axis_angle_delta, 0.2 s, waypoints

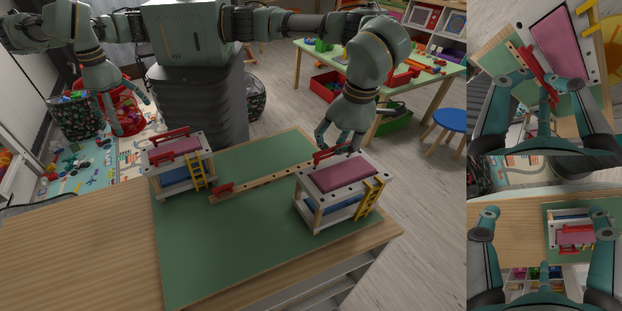R 448 -63 268, 0 0 -100, 0 100 0, 142, tips 0 -82 147, 71 41 147, -71 41 147. L 441 515 210, -9 -6 -99, 82 57 -11, 20, tips 0 8 146, 20 -12 147, -20 -13 148. Base. Camera 900 417 611, -68 -25 -69, -25 96 -10

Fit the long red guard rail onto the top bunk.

right position: 0.0 0.0 0.0; rotation: 0.52 -0.85 -0.04 0.1
left position: 0.0 0.0 0.0; gripper: 0.5; thumb: 0.0 -1.1 -0.6; index: -0.3 0.8 -0.2; middle: 0.3 0.8 -0.2
base: 0.0 0.0 0.0
